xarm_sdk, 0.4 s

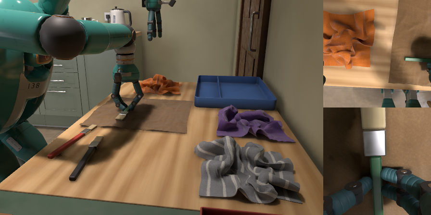R 453 -3 21, 0 0 -100, -100 1 0, 9, tips 0 -14 145, 12 12 146, -12 12 146. L 509 201 242, 0 0 -100, 0 -100 0, 126, tips 0 75 145, 12 -74 147, -12 -74 147. Base. Camera 710 -861 318, -15 93 -32, 99 16 -1
right.set_servo_cartesian([453.2, -2.8, 21.3, -179.9, 0.3, -90.8])
right.set_gripper_position(61)
right.move_thumb(0.0, -14.0, 144.8)
right.move_index(11.5, 12.3, 145.7)
right.move_middle(-11.5, 12.2, 145.7)
left.set_servo_cartesian([509.5, 201.1, 242.0, 180.0, 0.0, 0.0])
left.set_gripper_position(850)
left.move_thumb(0.0, 75.1, 145.5)
left.move_index(11.5, -74.1, 146.5)
left.move_middle(-11.5, -74.1, 146.5)
base.move(0.0, 0.0, 0.0)

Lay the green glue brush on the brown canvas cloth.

right.set_servo_cartesian([453.2, -2.8, 21.5, -179.9, 0.3, -90.8])
right.set_gripper_position(56)
right.move_thumb(0.0, -14.3, 144.0)
right.move_index(11.5, 13.0, 145.7)
right.move_middle(-11.5, 12.9, 145.7)
left.set_servo_cartesian([509.4, 201.1, 242.0, 180.0, 0.0, 0.0])
base.move(-0.1, 0.0, 0.0)
